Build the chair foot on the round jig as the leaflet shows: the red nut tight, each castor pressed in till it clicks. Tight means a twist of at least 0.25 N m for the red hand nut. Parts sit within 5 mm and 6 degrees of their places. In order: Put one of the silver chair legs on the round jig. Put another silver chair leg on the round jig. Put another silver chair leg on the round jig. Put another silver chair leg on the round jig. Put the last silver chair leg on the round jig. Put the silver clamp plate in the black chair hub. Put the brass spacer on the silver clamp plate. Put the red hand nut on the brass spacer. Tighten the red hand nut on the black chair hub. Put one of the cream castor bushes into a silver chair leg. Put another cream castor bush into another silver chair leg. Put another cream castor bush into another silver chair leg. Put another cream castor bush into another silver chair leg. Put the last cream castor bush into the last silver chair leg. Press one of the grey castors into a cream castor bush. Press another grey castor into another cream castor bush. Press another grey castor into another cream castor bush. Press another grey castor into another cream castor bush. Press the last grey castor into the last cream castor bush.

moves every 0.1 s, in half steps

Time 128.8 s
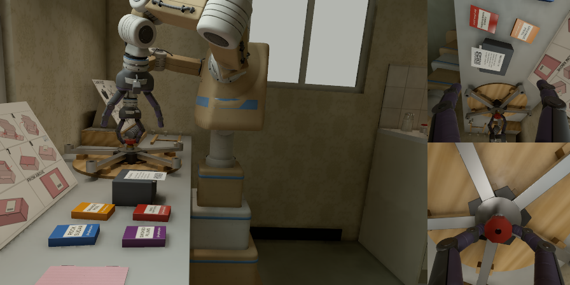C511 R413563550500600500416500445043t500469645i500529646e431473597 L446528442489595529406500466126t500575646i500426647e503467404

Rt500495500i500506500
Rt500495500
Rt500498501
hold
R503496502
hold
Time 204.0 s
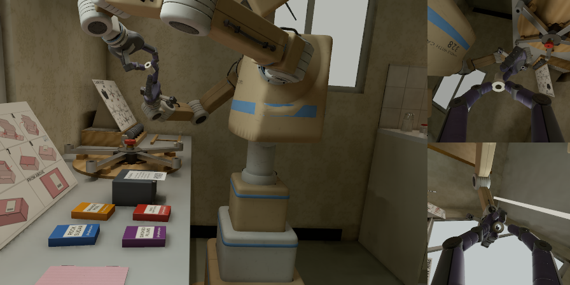C511 R450494479515444419512420558030t500477646i500523646e483531581 L448488470529536589411543512019t500517645i500482646e488465385

R515528538515490513500
R539512513532482525500 L500502504498498499500
R551508499545478535500 L484524504489488491500
R553516500553478537500 L464552507477478480500
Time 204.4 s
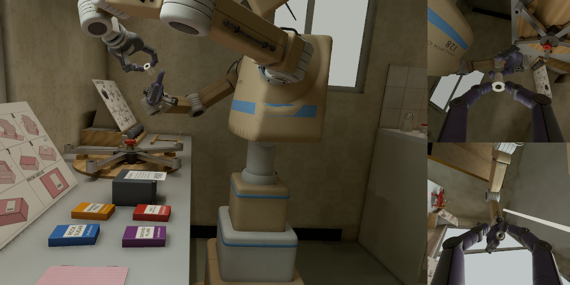C511 R457499483531464412520412543030t500477646i500523646e478521590 L447490470527538588412546507019t500517645i500482646e487466385

R549528512556480539500 L448574507465468473500
R540540527559484538500 L440588505457460471500
R526548547561488538500 L438594495456456472500
R514550564561492538500 L441592482454454476500
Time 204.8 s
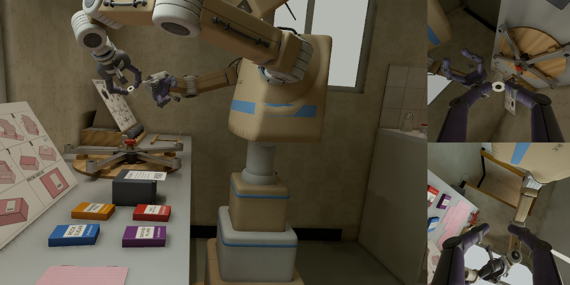C511 R465509488544511411541409509030t500477646i500523646e471500598 L434509470515557581426560471018t500517645i500482646e482465394

R503550583562496536500 L444588470452452479500
R495548596562500536500 L444584461450452483500
R488542609560504532500 L445576452450450487500
R483536617555508529500 L445566443449448492500
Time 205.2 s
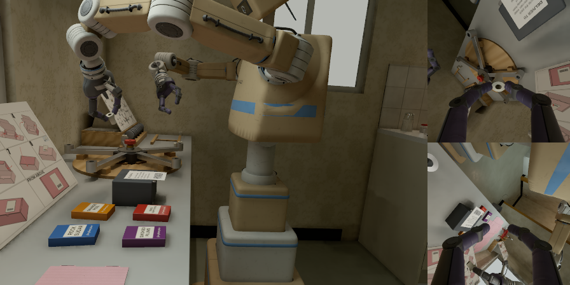C511 R463521508535557426561426472030t500477646i500523646e473481607 L421528462500580559452552430018t500517645i500482646e478464405

R485526618551508524500e527428534 L450552434451448497500
R488518622549510523500e531436530 L450542427452448500500
R490510621545512521500 L449526420451448504500
R492506627545514519500e537452528 L451514417450450511500
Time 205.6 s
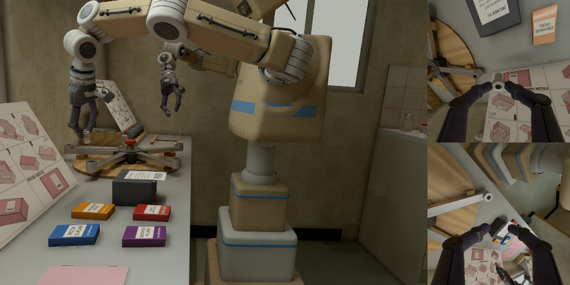C511 R459527535518583448568451446030t500477646i500523646e481469615 L409538446486595526484524404018t500517645i500482646e475464416

R499502626541514517500e546444529 L458498428458458513500
R505498623539514516500e555438529 L470490444469466514500
R514494624536516514500e561440526 L485490466481480510500
R523492621535516511500e564448525 L497494485
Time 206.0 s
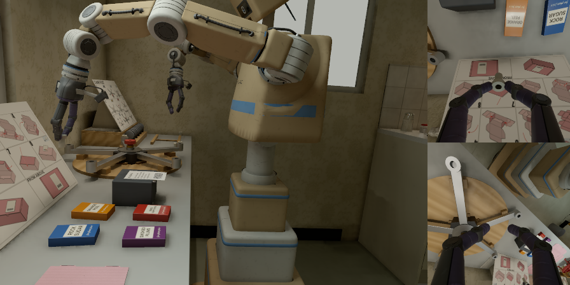C511 R459528562503596471565476428030t500477646i500523646e494458623 L401538434475597500506501400018t500517645i500482646e474464424

R529494618533516510500e561468526
R534496609530516508500e556482523 L505498499499498502500
R534498593525512505500e545494521
R529498570521510503500e530496512
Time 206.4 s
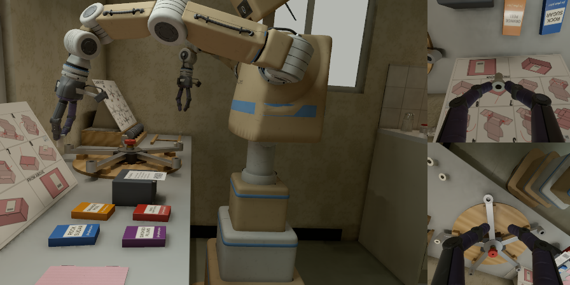C511 R465527586495599490558495419030t500477646i500523646e507454630 L401537434474597498508500400018t500517645i500482646e474464425

R519498536
hold
R503496499
hold
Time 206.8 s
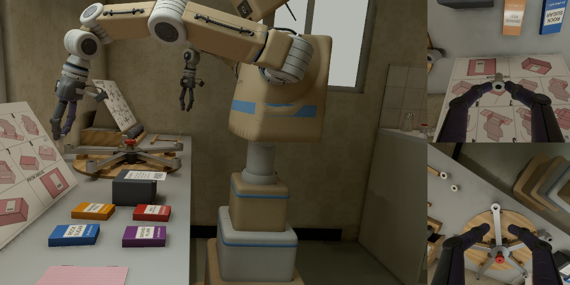C511 R467528591494600495556499417030t500477646i500523646e510454631 L401537433474597498508500400018t500517645i500482646e474464425

hold
hold
L506498497
R500496496 L508500493
hold
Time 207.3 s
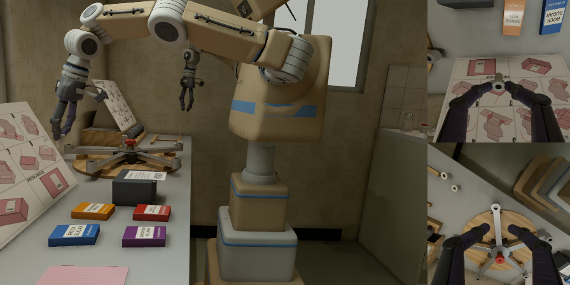C511 R467527591494600496556500417030t500477646i500523646e509454631 L402538433474597498508500400018t500517645i500482646e474464424

hold
R504498498
hold
hold
L505498496 B500493500
